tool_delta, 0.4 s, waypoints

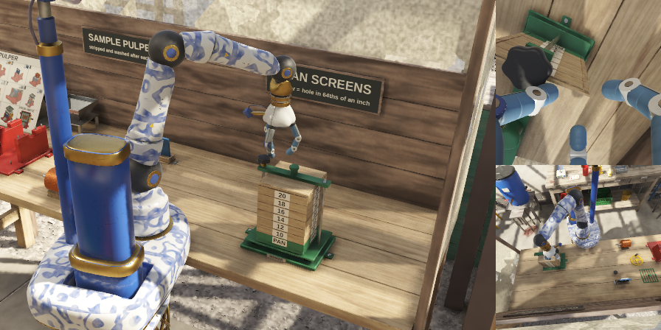R 107 783 1561, -1 100 1, 54 0 84, 50, tips 0 -30 145, 30 17 146, -30 17 146. Base. Camera 1859, 1 47 88, 100 -3 0

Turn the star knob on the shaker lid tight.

R508463501500500469503t500494502i500500500m500500500 B500500499
